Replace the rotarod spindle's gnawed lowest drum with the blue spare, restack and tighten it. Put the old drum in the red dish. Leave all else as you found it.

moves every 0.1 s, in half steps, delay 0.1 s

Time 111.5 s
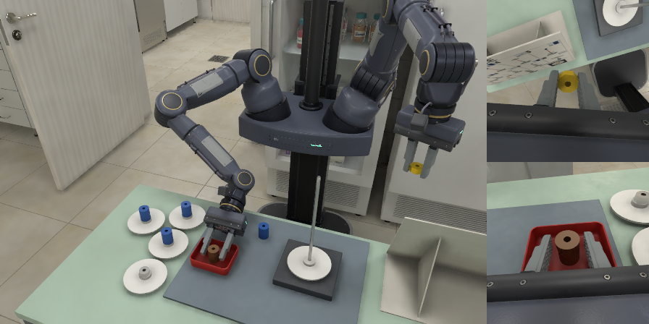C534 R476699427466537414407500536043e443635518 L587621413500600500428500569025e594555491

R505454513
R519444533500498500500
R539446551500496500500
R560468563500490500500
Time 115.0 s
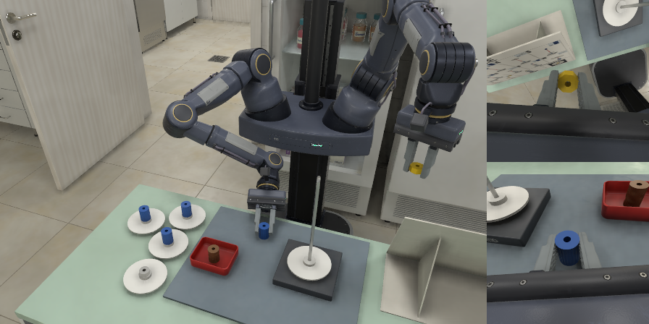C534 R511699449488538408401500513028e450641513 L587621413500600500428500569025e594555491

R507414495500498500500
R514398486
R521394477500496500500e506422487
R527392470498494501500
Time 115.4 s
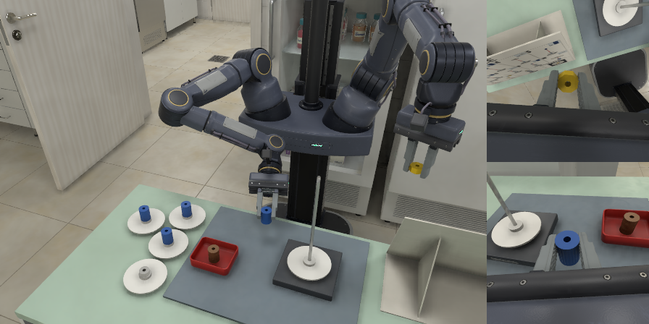C534 R513680447489538408401500512028e448630512 L587621413500600500428500569025e594555491

R529394470498492501500
R529394470500492500500
R530392467500494500500
R530392467500494500500
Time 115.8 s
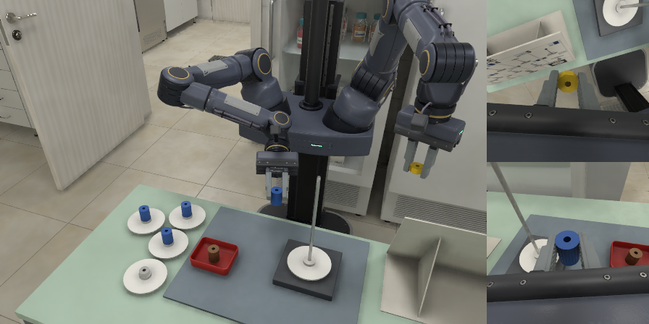C534 R519658440494538408400500507028e450613510 L587621413500600500428500569025e594555491

R530392467500492500500
R529394470498492501500
R531392469498494501500
R532394466499494498500
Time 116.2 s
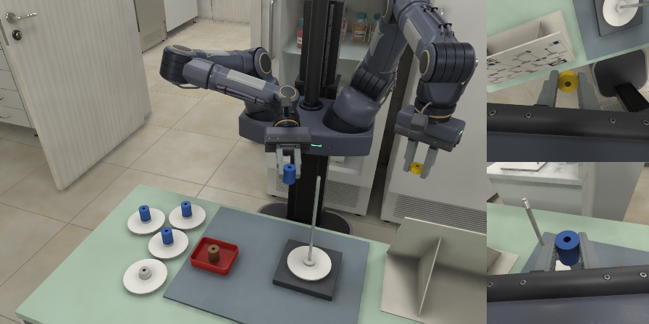C534 R526635433498537407400499501028e454597512 L587621413500600500428500569025e594555491

R534408461499494498500
R539422455
R542454452498498501500e542498471
R542484454
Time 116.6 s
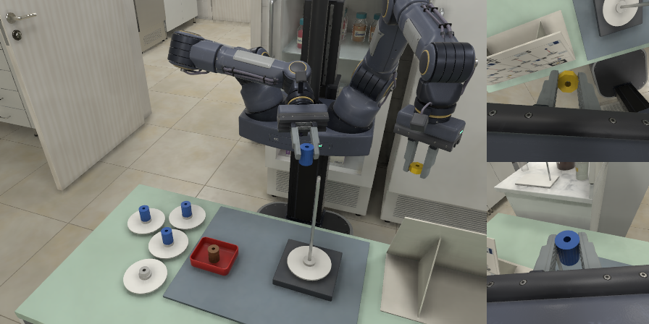C534 R534617423501537407400500499028e461587511 L587621413500600500428500569025e594555491

R528510468
R514520486
R504516499
hold
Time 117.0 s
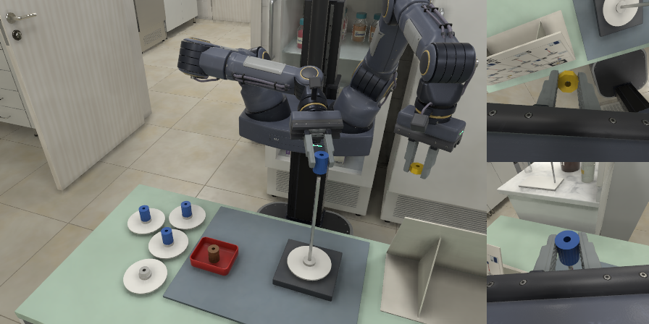C534 R539619417502537407400500498028e468590505 L587621413500600500428500569025e594555491

R499500503
hold
R499500503502500499500
R499502503
R499506503
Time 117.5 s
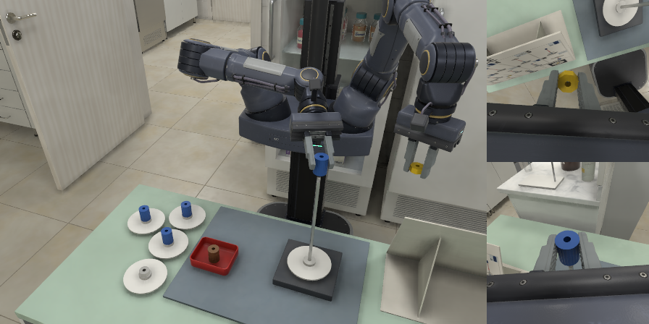C534 R539620417502538407400500498028e468591505 L587621413500600500428500569025e594555491

R499510503
R500508504
R500508504
R499508503
